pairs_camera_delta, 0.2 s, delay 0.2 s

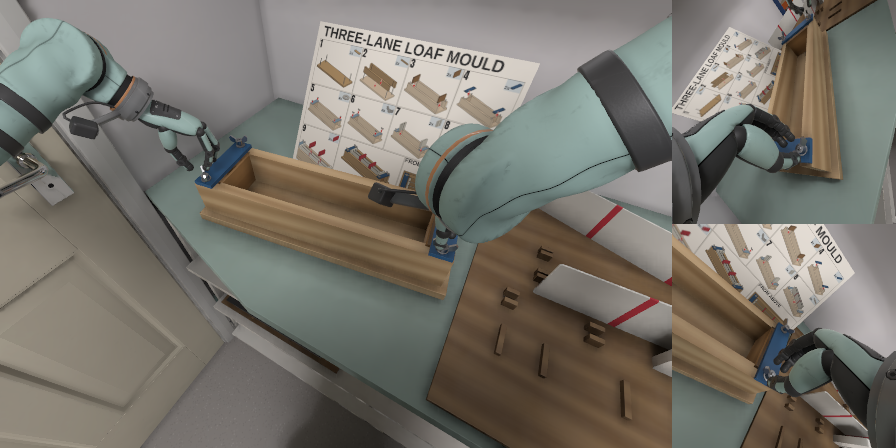R 152 17 423, 0 65 76, 55 -63 54, 16, tips 12 25 105, 20 54 106, 5 52 104. L -242 -105 529, -1 65 76, -96 20 -19, 16, tips 12 -25 105, 20 -52 105, 5 -54 105. Base. Head 0 40. Camera 469, 0 -65 -76

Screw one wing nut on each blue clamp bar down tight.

R: position x=+3 y=-1 z=-2 rotation rx=+0.0 ry=-32.6 rz=-37.2 grip=+1 thumb thumb_x=+0 thumb_y=+0 thumb_z=+0 index index_x=+0 index_y=+0 index_z=+0 middle middle_x=+0 middle_y=+3 middle_z=+1 | L: position x=+1 y=-1 z=-3 rotation rx=+0.3 ry=-32.4 rz=-38.2 grip=+1 thumb thumb_x=+1 thumb_y=+0 thumb_z=+0 index index_x=+0 index_y=-2 index_z=+1 middle middle_x=+0 middle_y=+0 middle_z=+0 | base forward=+0 left=+0 turn_left=+0.0 | head pan=-0.1 tilt=+0.0
